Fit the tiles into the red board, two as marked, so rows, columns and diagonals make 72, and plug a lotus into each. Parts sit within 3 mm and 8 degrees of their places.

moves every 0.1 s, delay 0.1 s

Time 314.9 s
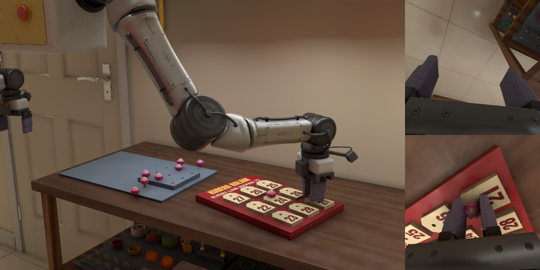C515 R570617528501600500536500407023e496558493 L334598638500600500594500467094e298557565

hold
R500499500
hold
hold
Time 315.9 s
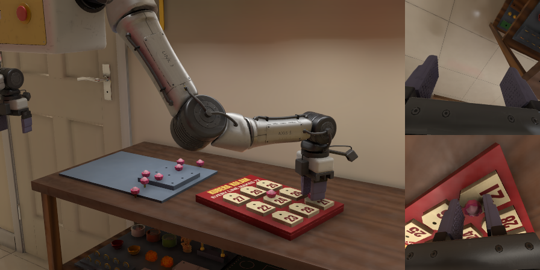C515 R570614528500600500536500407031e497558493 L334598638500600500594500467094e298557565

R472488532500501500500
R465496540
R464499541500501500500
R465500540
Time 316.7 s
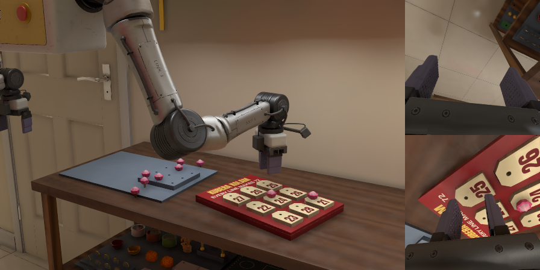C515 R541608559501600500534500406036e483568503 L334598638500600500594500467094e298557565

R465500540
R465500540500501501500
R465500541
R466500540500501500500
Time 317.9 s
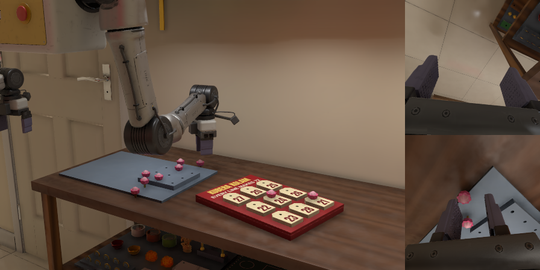C515 R498610608500600500530500405036e464575535 L334598638500600500594500467094e298557565

hold
hold
hold
hold
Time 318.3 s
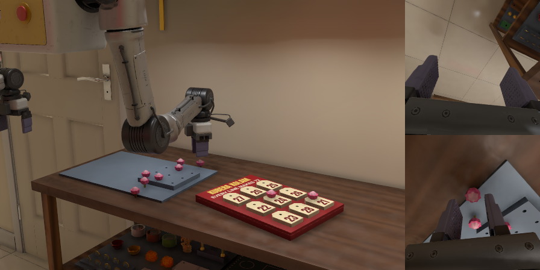C515 R496612610500600500530500405036e462575536 L334598638500600500594500467094e298557565

hold
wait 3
R500509499
R500518499
R500520499
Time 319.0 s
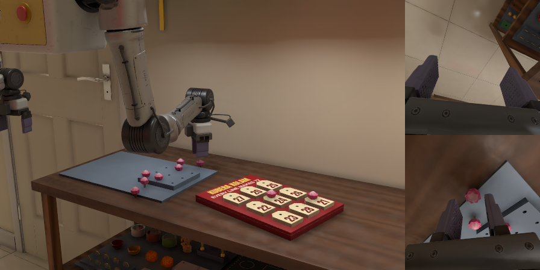C515 R496614610500600500530500405036e462575536 L334598638500600500594500467094e298557565

R500516500500500500477
R500510500
R500504500
hold
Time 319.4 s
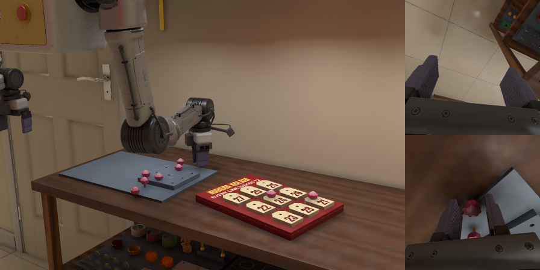C515 R496621610500600500530500405036e462575536 L334598638500600500594500467094e298557565

hold
R500500500
hold
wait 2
R500487499
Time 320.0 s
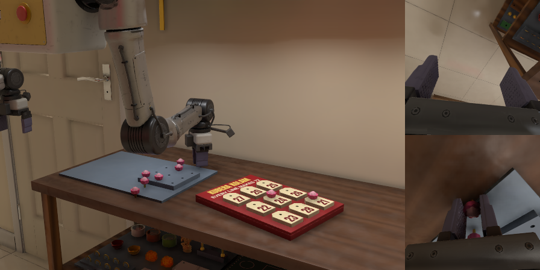C515 R496621610500600500530500405023e462575536 L334598638500600500594500467094e298557565

R501473497
R507464490
R513464480500499500500
R520475468
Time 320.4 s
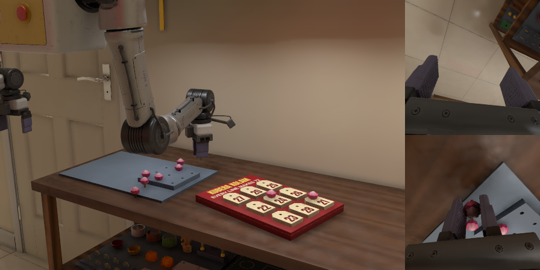C515 R498609607500600500531500405023e464575533 L334598638500600500594500467094e298557565

R526488459
R528496456499499500500
R528499456
R528501456500499500500
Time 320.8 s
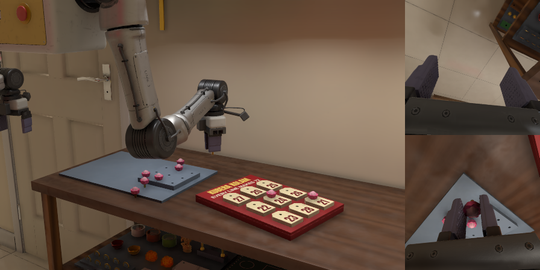C515 R508604592500600500532500405023e468575523 L334598638500600500594500467094e298557565

R528501456
R528500456
R527500457
R527500456500499500500
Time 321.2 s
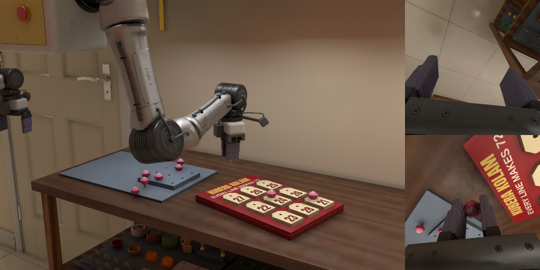C515 R520604573500600500533500405023e472572508 L334598638500600500594500467094e298557565

R528500456
R528500456499499499500
R528500456
R527500456500499500500
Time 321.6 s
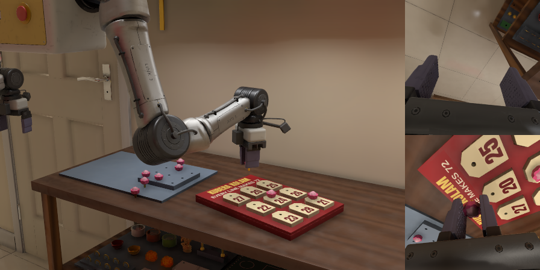C515 R533604554500600500534500406023e476568496 L334598638500600500594500467094e298557565

R527500456
R528501457
R528503457
R526508458500499500500
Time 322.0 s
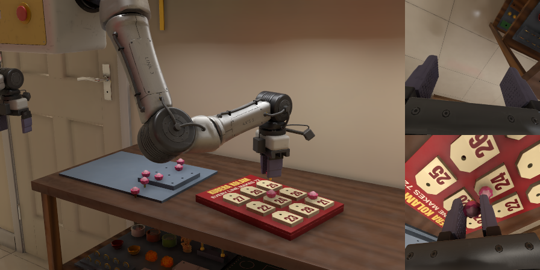C515 R545604535500600500535500406023e480562485 L334598638500600500594500467094e298557565

R524514461
R519517470
R513515480
R506509491499500499500
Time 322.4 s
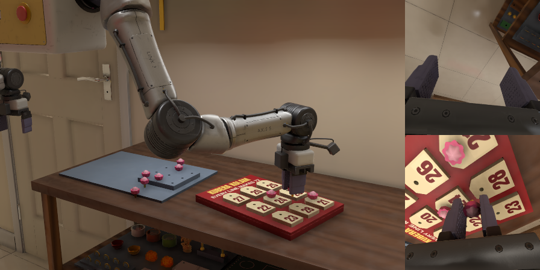C515 R556609518499600501536501407023e484558480 L334598638500600500594500467094e298557565

R501503498
hold
R500500500
hold
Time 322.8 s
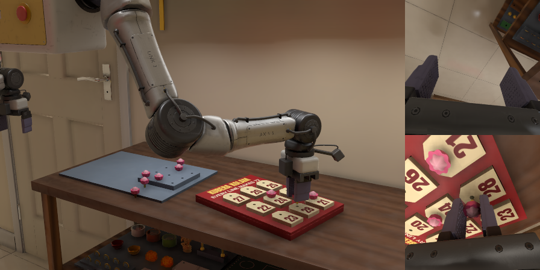C515 R557612516500600500536500407023e484558480 L334598638500600500594500467094e298557565

hold
R500500501
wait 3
R501502500
R500505500
R500506500
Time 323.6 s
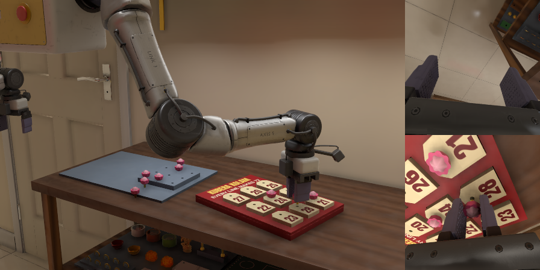C515 R558613516500600500536500407023e484558481 L334598638500600500594500467094e298557565

R499507500
R499507500
R498509500
R497513500
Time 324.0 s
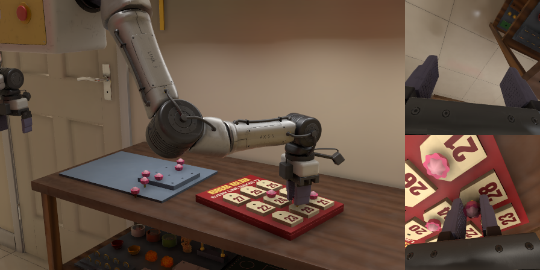C515 R558614516501600500536500407023e484558481 L334598638500600500594500467094e298557565

R496513500
R496510500
hold
R498504500
